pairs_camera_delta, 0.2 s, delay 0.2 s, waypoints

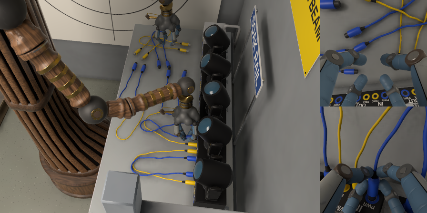R 124 144 1508, 5 83 56, 77 -39 51, 20, tips 0 -14 178, 17 3 179, 1 26 177, -24 -2 176. L 47 -376 1759, 7 59 80, -48 -69 55, 43, tips 0 32 179, 31 0 178, 0 -31 178, -31 0 179. Base. Camera 1391, 2 -57 -82

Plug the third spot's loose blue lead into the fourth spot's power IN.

R: position x=+6 y=+1 z=-1 rotation rx=+0.0 ry=+0.0 rz=-0.1 grip=-14 thumb thumb_x=+0 thumb_y=+9 thumb_z=-5 index index_x=-15 index_y=-3 index_z=-9 middle middle_x=-1 middle_y=-12 middle_z=-6 ring ring_x=+10 ring_y=+2 ring_z=-5 | L: position x=+0 y=+0 z=+0 rotation rx=+0.0 ry=-0.3 rz=-0.4 grip=-1 thumb thumb_x=+0 thumb_y=+0 thumb_z=+0 index index_x=+0 index_y=+0 index_z=+0 middle middle_x=+0 middle_y=+0 middle_z=+0 ring ring_x=-1 ring_y=+0 ring_z=+0 | base forward=+0 left=+0 turn_left=+0.0
